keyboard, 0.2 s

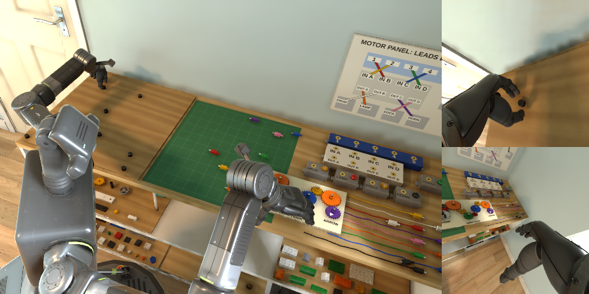R 175 733 479, 0 100 0, 96 0 27, 96, tips 15 -12 123, 21 106 124, 4 106 125, -13 107 122, -28 104 102. L -513 1019 1375, 0 100 0, 4 0 -100, 36, tips 15 -21 124, 24 -72 125, 6 -72 125, -10 -40 66, -21 -39 59. Base. Camera 1058, 3 72 69, 100 -4 0

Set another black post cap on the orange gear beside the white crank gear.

L> f3 x2 thumb 0 -3 0 index 0 3 0 middle 0 2 0
